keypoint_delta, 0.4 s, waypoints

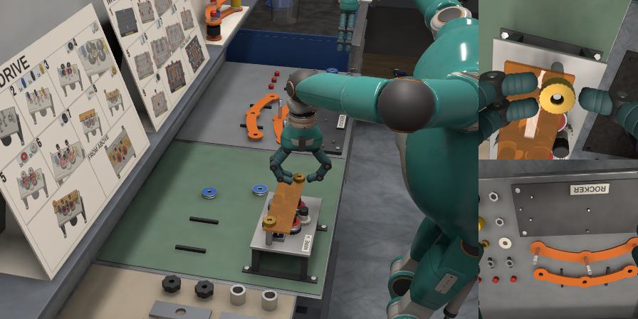R 313 667 1793, 0 100 0, -22 0 -98, 126, tips 0 -75 146, 12 74 147, -12 74 147. L 136 792 1221, 1 100 -1, 100 -1 -5, 30, tips 0 24 129, 12 -23 130, -12 -23 131. Base. Camera 919, 0 52 86, 100 0 0

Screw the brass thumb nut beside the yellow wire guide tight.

R500500500 L500499500485501544514500456t500500500i500499500m500499500 B500500500
